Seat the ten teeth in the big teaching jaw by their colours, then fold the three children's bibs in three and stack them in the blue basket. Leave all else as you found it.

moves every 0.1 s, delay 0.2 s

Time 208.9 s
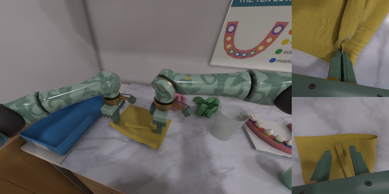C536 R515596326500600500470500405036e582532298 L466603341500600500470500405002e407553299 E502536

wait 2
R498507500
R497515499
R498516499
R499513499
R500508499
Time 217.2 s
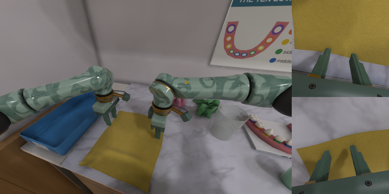C536 R514598322500600500470500405038e582533298 L461598338500600500470500405038e402550296 E502536

hold
hold
R500503499 L500503499
R500507499 L500507499
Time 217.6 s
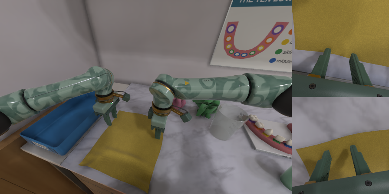C536 R514598322500600500470500405038e582533298 L461598338500600500470500405038e402550296 E502536

R500511499 L500512499
R500513499 L500513499
R500512499 L500512499
R500509499 L500509499
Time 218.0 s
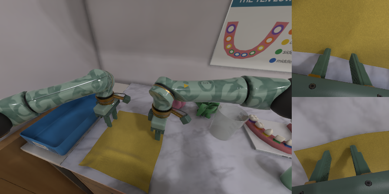C536 R514602322500600500470500405038e582536299 L461602338500600500470500405038e402553296 E502536

R500505499 L501505499
hold
L500501500
hold
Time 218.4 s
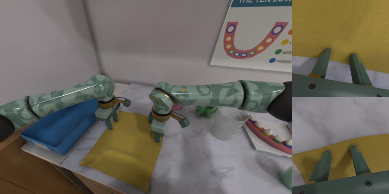C536 R514605322500600500470500405038e581537299 L461605338500600500470500405038e402554296 E502536

R501504499500500500497 L500501500500500500497
L500501500500500500496
R501504499500500500497
L500501500500500500497
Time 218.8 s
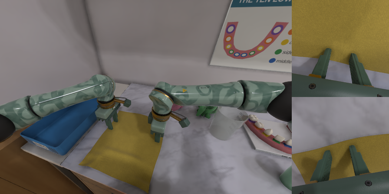C536 R514605322500600500470500405036e582537299 L461605338500600500470500405034e402554296 E502536

R501504500500500499497
L500501500500500500497
R501503500500500500497
L500501500500500500497
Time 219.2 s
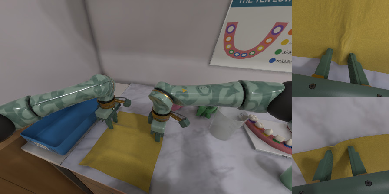C536 R514605322500600500470500405030e581537299 L461605338500600500470500405028e402554296 E502536

R501504500500500500497
L499501500500500500497
R500503500500500500497
L500501500500500500497
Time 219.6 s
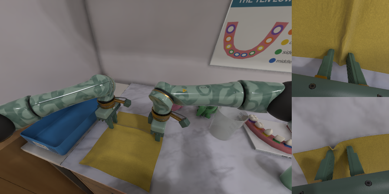C536 R514605322500600500470500405025e581537299 L461605338500600500470500405022e402554296 E502536

R501504500500500500497
L500501500500500500497
R501504500500501500497
L499501500500500500497
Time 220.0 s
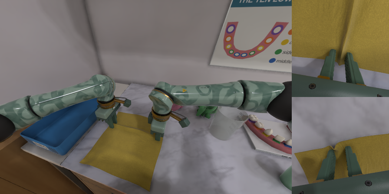C536 R514605322500600500470500405021e581537299 L461605338500600500470500405017e402554296 E502536

R501504499500500500497
L499501500500500500497
R501504500500500500497
L500501500500500500497
